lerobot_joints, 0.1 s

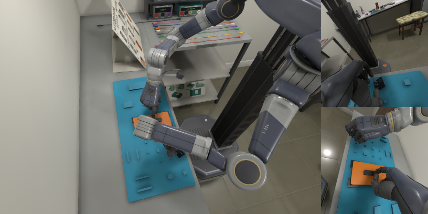R joints 27 45 -74 95 47 -77 -6, 435 -5 848, -8 -14 -99, 49 86 -16, 0, tips 33 78 94, 29 109 122, 5 40 64, -10 37 59, -22 38 55. L joints 36 61 -89 72 87 -114 -115, 379 217 827, -8 26 -96, 95 32 0, 20, tips 17 -22 106, 17 -71 108, 6 -43 74, -10 -40 66, -21 -39 59. Torso joints 576. Base. Camera 553 447 1518, -18 -55 -82, -97 24 5
{"right_j1.pos": 27.3, "right_j2.pos": 44.6, "right_j3.pos": -73.9, "right_j4.pos": 95.2, "right_j5.pos": 46.9, "right_j6.pos": -77.3, "right_j7.pos": -5.6, "right_grip.pos": 0, "right_thumb_x.pos": 32.9, "right_thumb_y.pos": 77.7, "right_thumb_z.pos": 94.4, "right_index_x.pos": 29.1, "right_index_y.pos": 109.0, "right_index_z.pos": 121.5, "right_middle_x.pos": 5.3, "right_middle_y.pos": 40.4, "right_middle_z.pos": 63.9, "right_ring_x.pos": -9.6, "right_ring_y.pos": 37.4, "right_ring_z.pos": 58.8, "right_little_x.pos": -21.9, "right_little_y.pos": 37.6, "right_little_z.pos": 54.6, "left_j1.pos": 36.1, "left_j2.pos": 61.5, "left_j3.pos": -88.8, "left_j4.pos": 71.8, "left_j5.pos": 86.5, "left_j6.pos": -114.3, "left_j7.pos": -115.3, "left_grip.pos": 21, "left_thumb_x.pos": 17.2, "left_thumb_y.pos": -22.1, "left_thumb_z.pos": 106.1, "left_index_x.pos": 16.7, "left_index_y.pos": -71.4, "left_index_z.pos": 107.7, "left_middle_x.pos": 6.0, "left_middle_y.pos": -43.4, "left_middle_z.pos": 74.3, "left_ring_x.pos": -9.8, "left_ring_y.pos": -40.2, "left_ring_z.pos": 65.9, "left_little_x.pos": -21.5, "left_little_y.pos": -38.9, "left_little_z.pos": 59.5, "t1.pos": 576.0, "forward.pos": 0.0, "left.pos": 0.0, "turn_left.pos": 0.0}

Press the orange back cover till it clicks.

{"right_j1.pos": 26.5, "right_j2.pos": 43.4, "right_j3.pos": -75.5, "right_j4.pos": 91.8, "right_j5.pos": 45.4, "right_j6.pos": -75.8, "right_j7.pos": -6.5, "right_grip.pos": 0, "right_thumb_x.pos": 33.0, "right_thumb_y.pos": 77.7, "right_thumb_z.pos": 94.8, "right_index_x.pos": 28.8, "right_index_y.pos": 110.3, "right_index_z.pos": 121.4, "right_middle_x.pos": 5.0, "right_middle_y.pos": 39.5, "right_middle_z.pos": 63.8, "right_ring_x.pos": -9.6, "right_ring_y.pos": 37.5, "right_ring_z.pos": 58.7, "right_little_x.pos": -22.2, "right_little_y.pos": 37.4, "right_little_z.pos": 55.3, "left_j1.pos": 36.0, "left_j2.pos": 62.1, "left_j3.pos": -90.4, "left_j4.pos": 70.7, "left_j5.pos": 87.4, "left_j6.pos": -113.1, "left_j7.pos": -116.4, "left_grip.pos": 21, "left_thumb_x.pos": 17.1, "left_thumb_y.pos": -21.9, "left_thumb_z.pos": 106.2, "left_index_x.pos": 17.2, "left_index_y.pos": -71.6, "left_index_z.pos": 107.4, "left_middle_x.pos": 6.0, "left_middle_y.pos": -43.8, "left_middle_z.pos": 73.6, "left_ring_x.pos": -9.9, "left_ring_y.pos": -40.2, "left_ring_z.pos": 65.7, "left_little_x.pos": -20.8, "left_little_y.pos": -38.9, "left_little_z.pos": 59.0, "t1.pos": 576.3, "forward.pos": -0.1, "left.pos": -0.1, "turn_left.pos": 0.0}
